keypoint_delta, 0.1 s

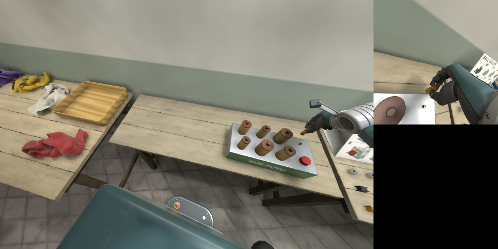R 541 466 298, 1 100 1, 66 -1 75, 9, tips 15 33 124, 24 58 125, 6 58 126, -10 41 57, -21 41 52. Base. Camera 619, 0 82 57, 100 0 0

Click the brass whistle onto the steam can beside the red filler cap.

R490487466505499505490500494t501511496i499494498m500494497r499501499l500500500
